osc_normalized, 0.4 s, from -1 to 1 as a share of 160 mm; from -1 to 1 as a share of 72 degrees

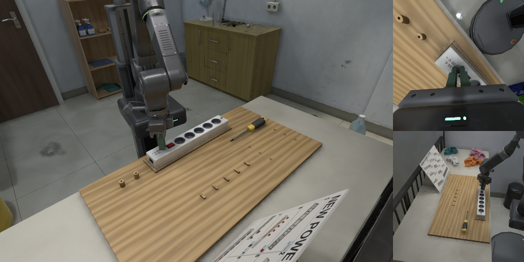R 426 -107 74, 0 0 -100, -89 46 0, 7. Base. Camera 1012 -306 556, -71 41 -58, 52 86 -3

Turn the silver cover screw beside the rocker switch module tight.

[-0.005, -0.002, -0.001, 0.000, 0.001, -0.003, 0.59, 0.000, 0.000, 0.000]
